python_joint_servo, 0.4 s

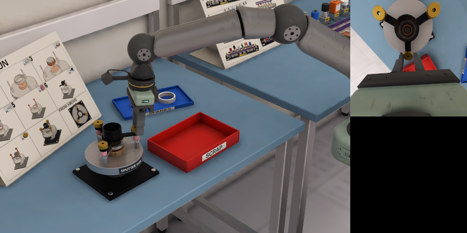R joints 27 50 -11 53 10 72 -9, 636 -364 999, 10 -4 -99, -46 -89 0, 27. Torso joints 494. Base. Camera 1445 668 1810, -58 -63 -51, -73 68 -2
arm.servo_j([0.469, 0.876, -0.190, 0.917, 0.170, 1.256, -0.151])
arm.gripper.move(0.027)
torso.move(0.494)
base.move(0.000, 0.000, 0.000)

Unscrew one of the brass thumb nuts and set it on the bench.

arm.servo_j([0.472, 0.952, -0.188, 0.767, 0.169, 1.330, -0.129])
arm.gripper.move(0.026)
base.move(0.000, 0.000, -0.001)
